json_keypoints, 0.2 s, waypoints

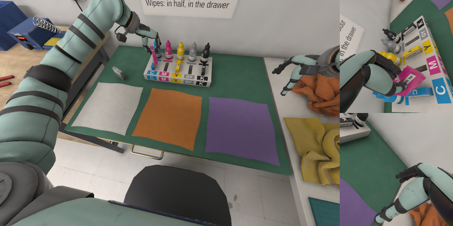R 520 -291 942, 0 0 -100, 100 0 0, 81, tips 13 -8 104, 18 86 105, 3 86 106. L 652 180 925, 9 1 -100, -44 90 -3, 10, tips 13 -27 104, 19 -49 106, 3 -51 105. Base. Head 10 48. Camera 196 13 1242, 45 12 -89, 17 -98 -4
{"right": {"points": [519.6, -290.4, 1061.7, 469.3, -290.9, 941.7, 569.9, -290.9, 941.7], "thumb": [13.2, -7.6, 104.1], "index": [17.8, 86.3, 105.2], "middle": [3.2, 86.1, 105.5]}, "left": {"points": [641.3, 178.5, 1044.8, 645.3, 193.4, 924.9, 658.7, 166.2, 925.8], "thumb": [12.7, -27.1, 104.3], "index": [18.5, -49.5, 105.7], "middle": [3.3, -50.5, 105.1]}, "base": [0.0, 0.0, 0.000], "head": [0.174, 0.839]}

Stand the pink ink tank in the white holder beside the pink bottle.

{"right": {"points": [519.7, -290.5, 1061.6, 469.4, -291.1, 941.6, 569.8, -291.0, 941.6], "thumb": [13.2, -7.7, 104.5], "index": [17.7, 86.4, 105.5], "middle": [3.3, 86.4, 105.5]}, "left": {"points": [643.0, 166.5, 1041.1, 651.6, 175.9, 921.4, 657.7, 156.8, 922.0], "thumb": [13.8, -40.4, 99.9], "index": [17.6, -40.1, 102.5], "middle": [3.6, -46.6, 103.7]}}
